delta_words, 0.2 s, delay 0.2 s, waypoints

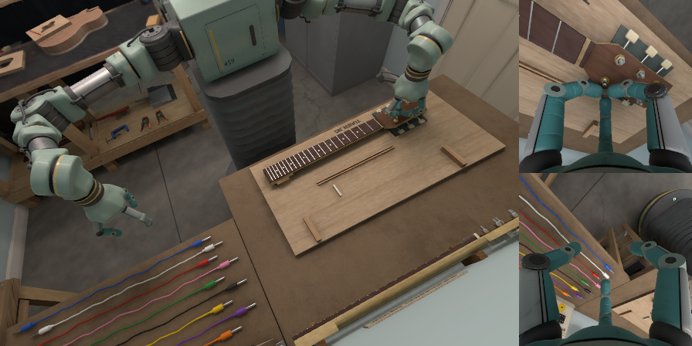R -445 575 243, 0 100 0, 70 0 71, 80, tips 0 -48 147, 42 24 147, -42 24 147. L 359 660 594, 0 100 1, 6 -1 100, 10, tips 0 12 132, 12 -7 132, -12 -7 132. Base. Camera 739, -14 84 52, 99 16 0

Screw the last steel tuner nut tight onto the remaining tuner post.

R right 0 close 1t500499500i500500500m500500500 L left 1 down 1 near 1 tipaway 0 close 4t500499499i498501499m502502498 B500500500
